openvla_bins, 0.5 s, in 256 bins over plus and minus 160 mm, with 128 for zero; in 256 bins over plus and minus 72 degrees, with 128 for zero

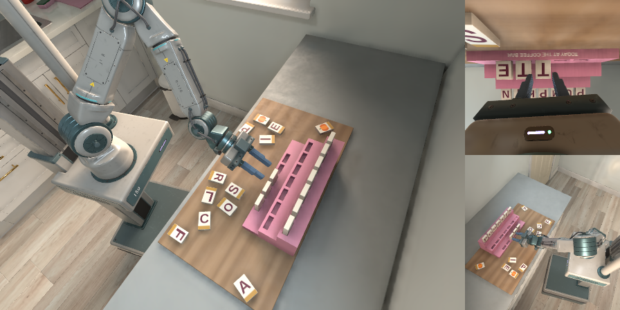R 93 43 731, 81 59 5, 49 -72 49, 40. Base. Camera 718, -11 -55 -83

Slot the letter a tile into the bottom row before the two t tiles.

101 171 91 83 63 123 106 128 128 128
